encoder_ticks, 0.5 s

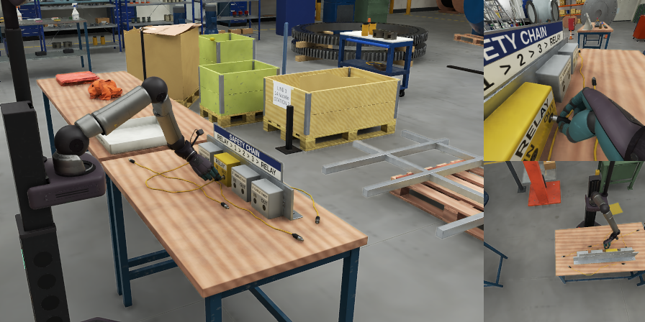R joints -7 67 26 85 82 -67 12, 657 94 46, 63 1 -78, 1 -100 0, 0, tips 12 37 123, 16 59 125, 7 45 63, -10 43 56, -22 42 51. Torso joints 771. Base. Camera -187 -1751 915, 43 83 -37, 89 -46 0
1974,2808,2342,3015,2983,1291,2187,0,12,37,123,16,59,125,7,45,63,-10,43,56,-22,42,51,771,0,0,2048

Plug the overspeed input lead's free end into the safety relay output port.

1976,2801,2340,3031,2973,1295,2202,0,17,56,115,20,36,116,7,45,63,-10,43,56,-21,42,51,771,0,0,2048
